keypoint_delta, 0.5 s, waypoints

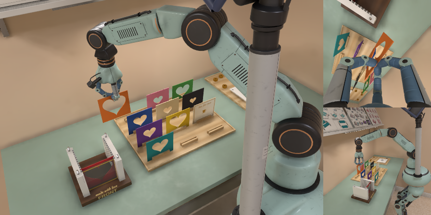R -207 624 850, -1 100 2, -48 -2 87, 0, tips 0 -9 132, 6 5 131, -6 5 132. Base. Camera 876, -2 62 78, 100 4 0

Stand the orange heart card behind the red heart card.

R454487305496500509500499501t500507495i491494492m509494492 B500500500
